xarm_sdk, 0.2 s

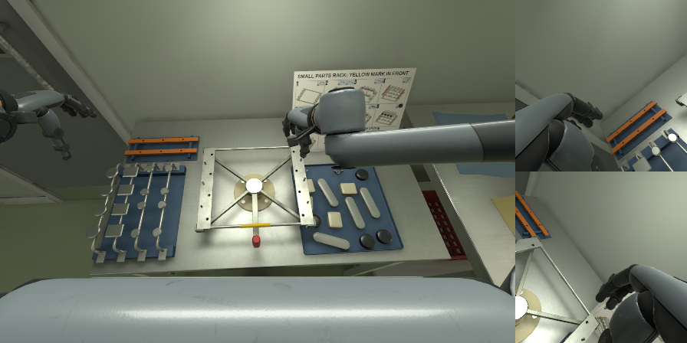R 489 -106 271, -2 -6 -100, 94 34 -4, 62, tips 17 6 124, 27 84 125, 6 85 125, -13 40 67. L 450 405 357, 0 0 -100, -100 0 0, 96, tips 17 13 122, 29 -106 123, 6 -107 125, -18 -107 121. Base. Head 0 60. Camera 117 -1 754, 50 0 -87, 0 -100 0
right.set_servo_cartesian([488.7, -105.7, 271.4, -177.9, 2.9, 110.3])
right.set_gripper_position(545)
right.move_thumb(17.1, 6.3, 123.9)
right.move_index(26.9, 83.8, 124.7)
right.move_middle(5.6, 85.0, 124.6)
right.move_ring(-13.1, 40.4, 66.8)
left.set_servo_cartesian([449.6, 405.3, 357.4, -179.9, -0.2, -90.0])
left.set_gripper_position(850)
left.move_thumb(16.9, 12.7, 121.9)
left.move_index(29.1, -106.0, 123.5)
left.move_middle(5.6, -106.9, 124.6)
left.move_ring(-18.0, -107.0, 121.0)
base.move(0.0, 0.0, 0.0)
head.move(-0.1, 59.9)

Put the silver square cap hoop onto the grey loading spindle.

right.set_servo_cartesian([480.8, -160.2, 237.3, -176.6, 4.4, 121.9])
right.set_gripper_position(367)
right.move_thumb(17.1, 17.3, 123.9)
right.move_index(25.9, 71.8, 124.7)
right.move_middle(5.6, 73.0, 124.6)
right.move_ring(-13.0, 40.4, 66.7)
left.set_servo_cartesian([449.5, 406.5, 356.8, -179.9, -0.2, -90.0])
head.move(0.0, 59.9)
